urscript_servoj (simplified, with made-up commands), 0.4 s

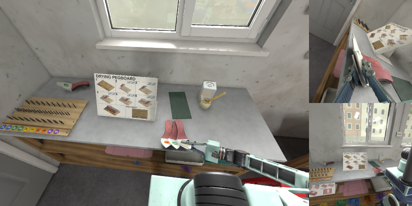R joints 91 88 37 115 6 45 -17, 324 -3 38, 29 92 -28, 64 3 77, 11. Torso joints 406. Base. Head 6 49. Camera -2 143 759, 66 7 -75, 10 -99 0
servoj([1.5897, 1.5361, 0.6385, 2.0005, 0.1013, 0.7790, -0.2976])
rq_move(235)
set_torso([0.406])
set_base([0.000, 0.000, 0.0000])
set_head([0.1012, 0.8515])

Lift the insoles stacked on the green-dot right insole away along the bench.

servoj([1.6262, 1.4449, 0.6574, 1.9724, 0.1211, 0.8885, -0.2761])
rq_move(255)
set_head([0.0982, 0.8502])
